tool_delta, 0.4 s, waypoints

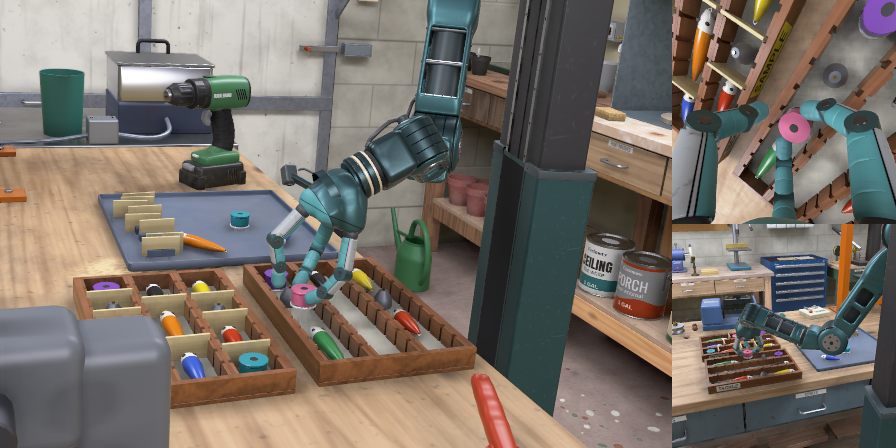R -16 427 1075, -36 92 -14, 86 39 34, 37, tips 0 -26 152, 24 14 152, -24 14 152. Base. Camera 490, 2 30 95, 100 -8 0

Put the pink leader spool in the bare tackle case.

R500509519500500500485t500500500i493496498m506497498 B500500500
